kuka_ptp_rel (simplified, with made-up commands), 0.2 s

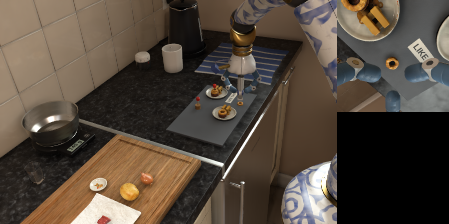R joints 32 29 -31 102 19 54 22, 317 -378 47, 1 0 -100, -5 -100 0, 31, tips 0 -23 132, 20 12 132, -20 12 132. Torso joints 533. Base. Camera 361 619 659, 16 -81 -56, -99 -14 -9

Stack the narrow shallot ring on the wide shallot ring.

PTP_REL {A1 0.60, A2 1.35, A3 0.65, A4 0.65, A5 0.92, A6 -1.84, A7 -0.78}
GRIP(30.3)
